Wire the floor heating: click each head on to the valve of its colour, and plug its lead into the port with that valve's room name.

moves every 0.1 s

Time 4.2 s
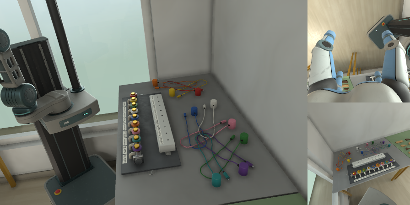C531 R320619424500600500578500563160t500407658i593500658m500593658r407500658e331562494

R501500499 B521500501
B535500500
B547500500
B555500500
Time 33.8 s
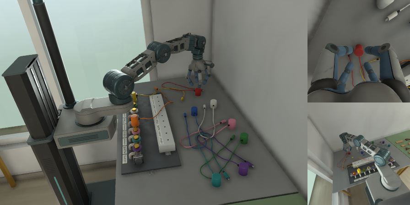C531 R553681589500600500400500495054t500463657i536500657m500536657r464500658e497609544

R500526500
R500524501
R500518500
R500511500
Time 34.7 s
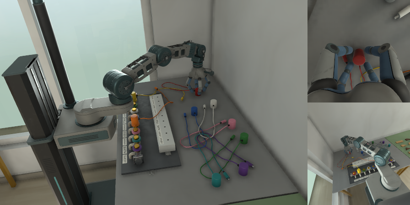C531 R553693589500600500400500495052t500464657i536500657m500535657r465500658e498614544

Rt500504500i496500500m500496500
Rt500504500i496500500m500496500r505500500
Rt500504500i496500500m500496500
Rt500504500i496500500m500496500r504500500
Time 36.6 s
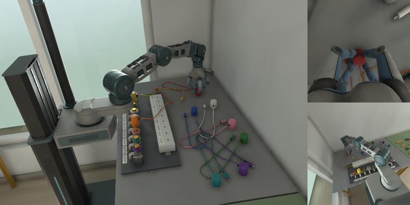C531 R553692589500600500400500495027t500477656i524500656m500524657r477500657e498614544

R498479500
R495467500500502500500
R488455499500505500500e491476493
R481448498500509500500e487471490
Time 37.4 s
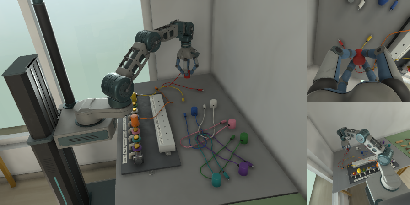C531 R534658587501600501404500529027t500477656i524500656m500524657r477500657e486591535

R448485495500536501500
R444494495499540501500e468476480
R442499495499542501500e468480480
R443501495500543501500e470482480
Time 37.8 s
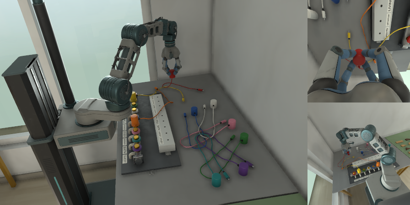C531 R511656584501600500436501577027t500477656i524500656m500524657r477500657e472580526

R443501495500543501500t500529482m500455464
R442500494500543501500
R442500495500543501500
R442500495500543501500
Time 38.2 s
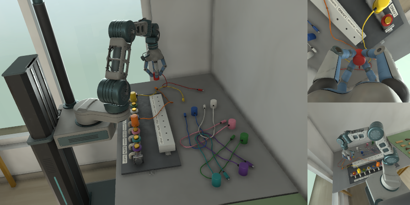C531 R487656582501600500493500600027t500477656i524500656m500524657r478500657e460573518

R443501495500543501500
R443501495500543501500
R444505495500538501500
R448511495500532501500
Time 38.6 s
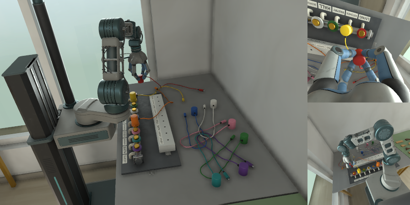C531 R463657579501600500549499587027t500477656i524500656m500524657r478500657e451568512

R457519496500522501500
R469524497500512501500
R482521498500505501500
R492515499e497505503
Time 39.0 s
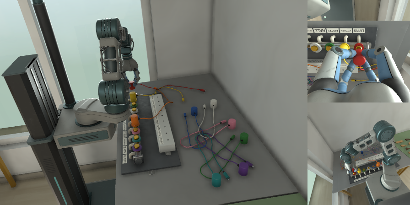C531 R452666577501600500563500578027t500477656i524500656m500524657r478500657e447568513

R498508499
hold
hold
R500499501t500528483i455501465r545501464
R500500500
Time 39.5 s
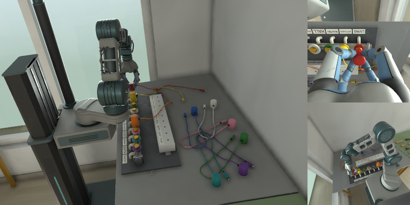C531 R451667577500600500563500578027t500477656i524500656m500524657r478500657e446569513

R500504500
R500509500
R500513500
R500515500
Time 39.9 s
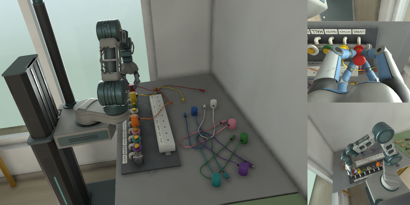C531 R451670577500600500563500578027t500477656i524500656m500524657r478500657e446570515

R500514500
R500513500
R500513500
R500512500
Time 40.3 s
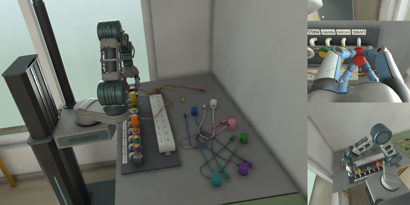C531 R452675577500600500563500578027t500477656i524500656m500523656r478500656e447571517

R500515500t500530481m500456466r545500465
R500516500
R500516500
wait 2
R500514500t500516492i475500486m500475486r526500486
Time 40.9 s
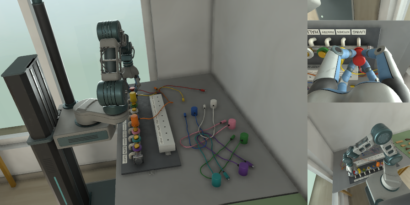C531 R452676577501600501563499578027t500477655i524500656m500523656r478500656e447571517

R500511501t500500501i499500500m500499500r499500500
R500506500t500498500i502500500m500502500r498500500
R500501500t500496500i504500500m500504500r496500500
R501492500i504500500m500504500r497500500
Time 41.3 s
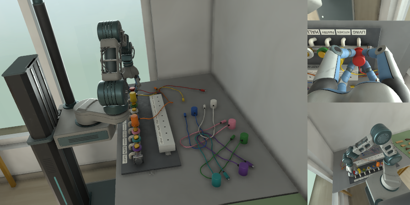C531 R452676577500600500563500578033t500474656i526500656m500526657r474500657e447572517

R503480500500499500500t500498500
R513471501499494500500m500502500r497500500
R524467502497488501500t500498500i502500500m500502500r497500500
R540472503494478502500t500497501m500503500r496500500
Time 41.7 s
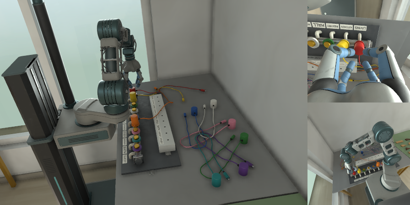C531 R457665578500600498556501583039t500472656i529500656m500529657r471500657e449569514

R553481504492469502500t500497502i502500501m500503501
R563491505491462504500t500497502i502500501r498500501
R566498505490459505500t500498501
R564501504490460506500t500499500
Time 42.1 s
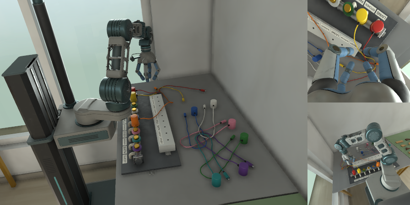C531 R482660580498599486507514599045t500468658i532500657m500532657r468500657e458573525

R560502504491462507500i501500500
R557507504492466507500
R556514504493469507500
R554523504493473506500
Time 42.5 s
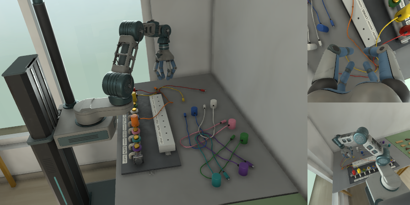C531 R506662582497596474457522587046t500468658i532500657m500532657r468500658e469580544

R552533504494477505500
R545539503495482504500
R534540501497488502500
R522535500498493500500
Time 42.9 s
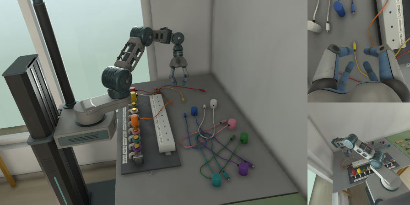C531 R525677584497594467434523571046t500468658i532500657m500532657r468500658e478594563

R512525500499496499500
R504515501
hold
hold
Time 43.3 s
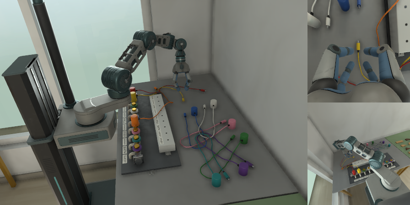C531 R528684583499594466431524569046t500468658i532500657m500532657r468500658e480598564

hold
hold
R501505499500499500500t500505500i495500500m500495500r505500500
R501511499500498500500
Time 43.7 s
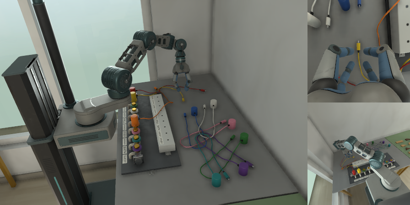C531 R528685583499594466431524568041t500470658i530500657m500530658r470500658e480598564

R501519498500497500500t500501500i499500500m500499500r502500500
R500524498500496500500t500507497i489500496m500489496r512500495
R500523498t500501500i499500500m500499500r501500500
R500518500
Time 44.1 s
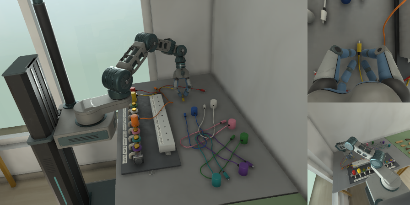C531 R528694583501594465428524565031t500474657i525500656m500525656r476500656e482601563

R500512500
R500507500
R500504500
R500504500500499500500m500502501r497500501
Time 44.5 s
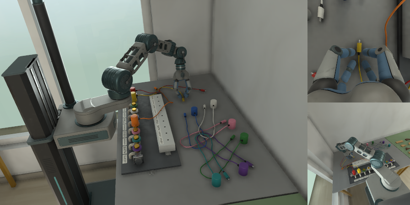C531 R528696583501594466428524565033t500473657i527500657m500525656r475500657e482602563

Rm500503501
Rm500504502r495500501
Rt500505500i496500501m500499502r501500502
R500504499i496500500m500498501r502500501
R501505499t500505500i495500500m500498501
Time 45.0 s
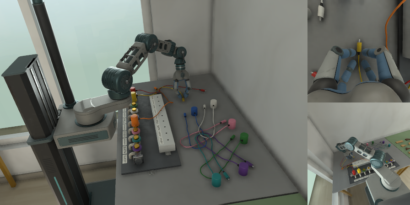C531 R528696583501594467428524565028t500476658i525500658m500523657r477500657e482602563

Rt500505500i494500500m500497501r503500501
Rt500505500m500498501r503500501
Rt500505500i495500500m500498501
Rt500505500i495500500m500497501r503500501
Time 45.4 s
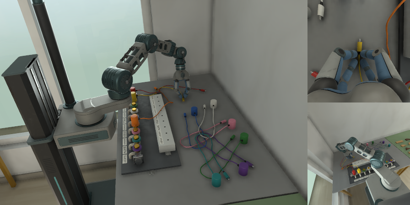C531 R528696583501594467428524565017t500482658i519500658m500518656r482500656e482602563

Rt500505500i495500500r503500501
Rt500505500i495500500m500498501r503500501
Rt500505500i494500500m500498501r503500501
Rt500505500i494500500m500498501r503500501
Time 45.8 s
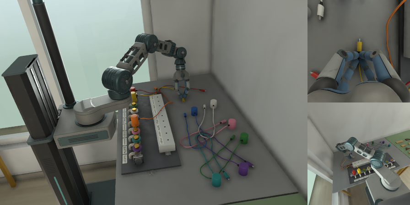C531 R528697583501594466428524565007t500488658i513500658m500514656r487500657e482602563

Rt500506500i494500500m500497501r503500501
Rt500507499i493500499m500496500r504500500
R500501497t500508499i492500499m500495500r505500500
R500499497t500509498i491500498m500495500r506500500
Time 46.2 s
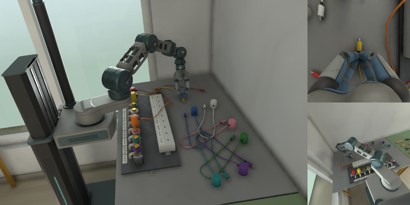C531 R528696583501594466428524565004t500490660i511500660m500513658r488500658e482602563

R500492497i490500497m500494499r507500499
R499482498t500508497i490500497m500492499r509500499
R499468499500501500500m500491498r510500497
R498456497m500490498r510500497
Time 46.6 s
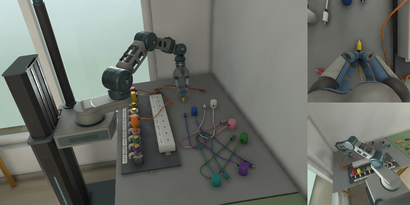C531 R528689582501594466428524565003t500490661i511500662m500512661r488500661e481598562

R494448491501504498500t500510495i488500494m500491495r511500495
R489444485502507496500t500513493i483500491m500486492r516500492
R485443476502510494500t500514493i482500491m500485492r516500491
R481446471503513492500e476461459
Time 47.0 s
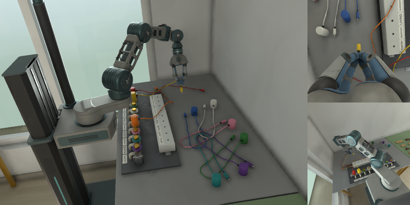C531 R524666577504595469435526572001t500491661i510500661m500511660r489500661e474583554

R477454466505517490500e474463446
R475462460507522488500r516500492
R472474456510528486500t500513493
R469486454513533484500
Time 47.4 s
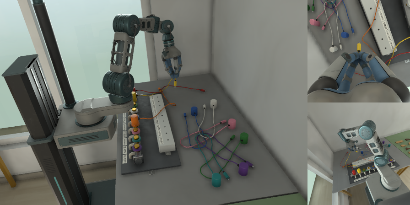C531 R515650561513597478466526590001t500491661i510500662m500511660r489500661e462568527

R467494450516537483500
R466498449519539484500
R466500449521540486500
R467502450522538487500
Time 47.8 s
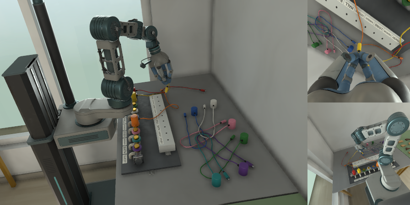C531 R502648540528596493523500597001t500491661i510500662m500511660r489500661e445562491

R472507456519530490500e475510426
R476511463515523492500e489508439
R482516471511516493500e493499459
R487522481507509491500e491491484
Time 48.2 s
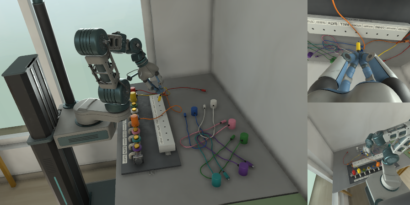C531 R493653524541591503553473580001t500491661i510500662m500511660r489500661e439565464

R489526487504505490500e486489506
R492528494503502488500e484493522
R497528499502500487500e486498531
R500522501501499490500e491503529
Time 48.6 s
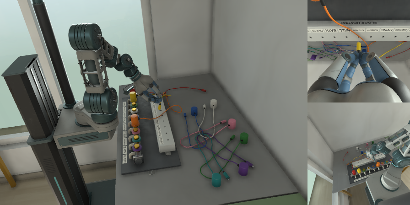C531 R490664520556582505551460576001t500491661i510500662m500511660r489500661e433562471

R500514501501499494500e495503519
R500506501e498502509
Re499501503
hold
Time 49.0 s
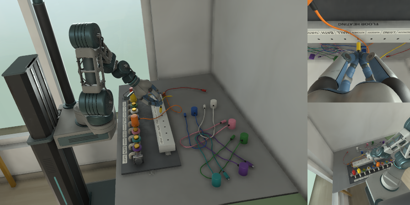C531 R490668521561579506549456576001t500491661i510500662m500511660r489500661e431563476

hold
hold
hold
hold
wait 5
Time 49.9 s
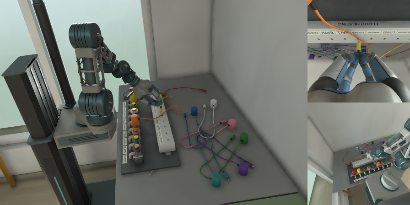C531 R490667521561579507549457576001t500491661i510500662m500511660r489500661e431563476

hold
hold
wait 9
R502501499499500506500
R506503498498500515500e502500492
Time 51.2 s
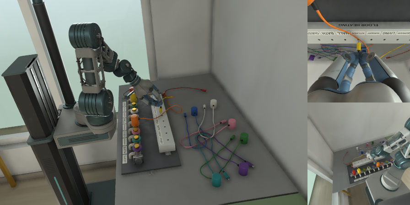C531 R491668521556583506551461576001t500491661i510500662m500511660r489500661e432563476

R511504498498500525500
R515504498498500531500
R517505499498500534500
R516507499497500535500
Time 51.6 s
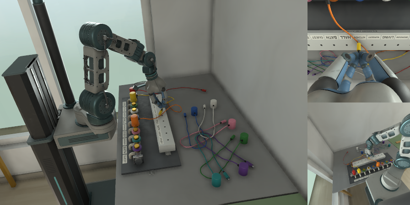C531 R495671520514599501563490577001t500491661i510500662m500511660r489500661e441564478

R512511499497500535500
R508517499498500535500
R506520499498500533500
R504521499498500529500
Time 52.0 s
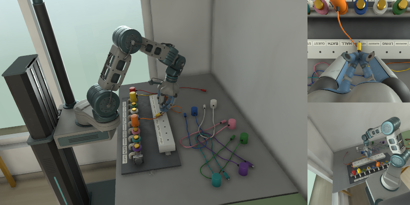C531 R497677520466594496558525577001t500491661i510500662m500511660r489500661e468573489

R502520499498500519500
R500518499499501509500
R499513500
R499509501
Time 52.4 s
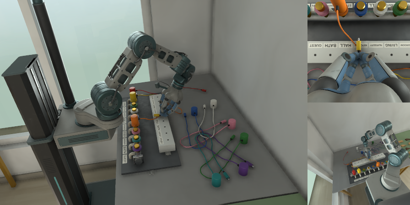C531 R497683519453588495555534576001t500491661i510500662m500511660r489500661e481581493

R497505503
R494506506
R490506510
R487506512e495503503
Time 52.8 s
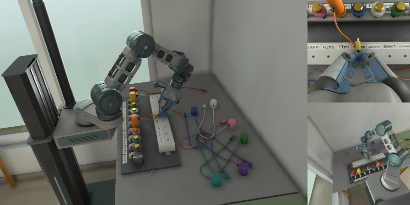C531 R496683521454589494556533576001t500491661i510500662m500511660r489500661e480581494

R487506511e495502503
R486506512
R489503512502498501500m500487493
R490499511
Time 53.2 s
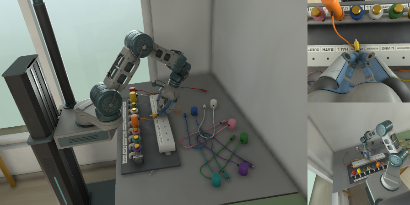C531 R494682522455589494556533576000t500492660i511500662m500509660r485500662e478580494

R491493509503498498500
R495484502502500493500
R497479495502501485500
R496480494503501478500
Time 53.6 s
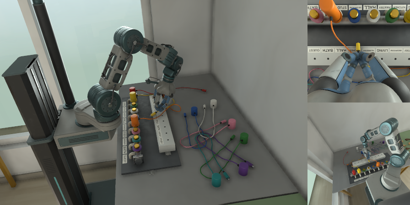C531 R491677524469595496560522577000t500492660i511500662m500509660r488500662e468574491

R495481495503500474500
R496482495502500472500
R496486496501500472500
R496491497501500472500
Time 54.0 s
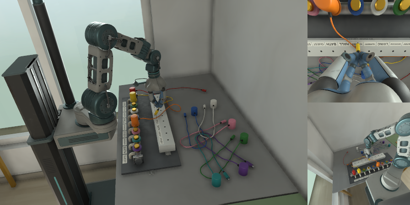C531 R490670522509600501563494577000t500492660i511500662m500509660r488500662e445565480

R496494497502500472500
R496496496502500473500
R496497497502500473500e480498492
R497497498502500474500e483500502
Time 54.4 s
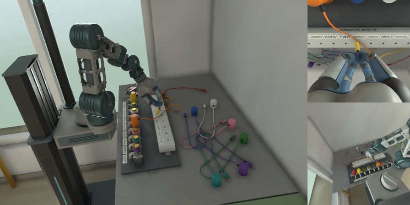C531 R490668520547588505555467577000t500492660i511500662m500509660r488500661e433563473

R497497498501500480500
R499498500501499488500
R501500501500499495500e503500504
Rt500503497i495500496m500496498r506500496
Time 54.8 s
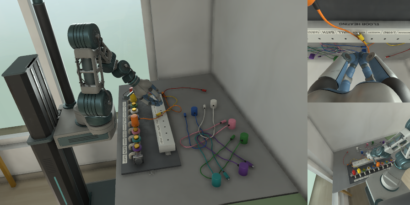C531 R490667520560579506548457577000t500492660i511500662m500509660r488500661e431563475

Rt500502497i496500496m500497498
Rt500502497
hold
Rt500505497i491500495m500494496r510500495
Ri490500495m500492496r511500495
Ri490500495m500492496r511500494
R500500501t500505497i491500495m500493496
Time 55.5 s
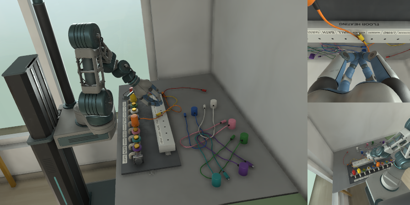C531 R490667520560580506548458577000t500491658i512500660m500509659r488500660e431563476

R502499504498497502500t500499498i497500496m500499497r505500496
R506499509495494505500t500490499i506500497m500508498r495500497e503501502
R512499517491488510500t500486499i512500498m500514499r489500497e509501507
R516499523488482513500t500487500i511500499e519501512
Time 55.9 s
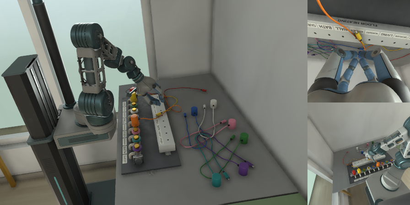C531 R493667525551586505542470586019t500480657i519500657m500518657r482500657e433563477

R520498529487477516500t500493500r493500500
R521499532488475518500t500498500i503500500
R521500533489474518500
R522504533491473518500t500501500
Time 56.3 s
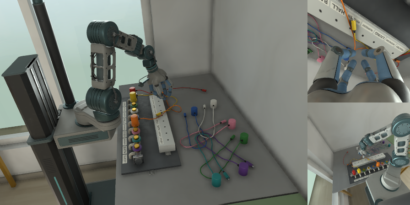C531 R501667539526596503511494599028t500476657i524500657m500523657r477500658e446565487

R524512535493473518500i499500500
R525521535495475516500
R522529532497480513500m500499500
R517532525499485509500
